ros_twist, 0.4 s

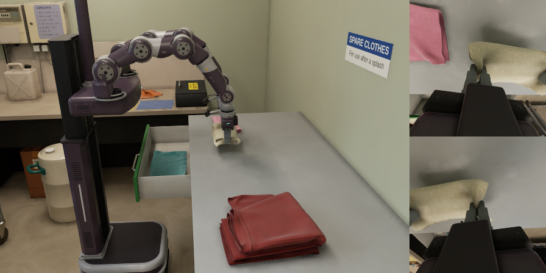R 551 -118 884, 3 12 -99, -1 -99 -12, 9. L 551 72 883, 2 -11 -99, -3 -99 11, 12. Base. Camera 402 -1639 1534, 3 92 -38, 100 -4 -2

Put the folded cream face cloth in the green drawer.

right_twist: {linear: {x: -0.054, y: 0.020, z: 0.001}, angular: {x: -0.08, y: 0.00, z: 0.01}}
right_gripper: {position: 0.004}
left_twist: {linear: {x: -0.057, y: 0.016, z: 0.001}, angular: {x: 0.04, y: 0.02, z: 0.02}}
left_gripper: {position: 0.006}
cmd_vel: {linear: {x: 0.000, y: 0.000}, angular: {z: 0.000}}
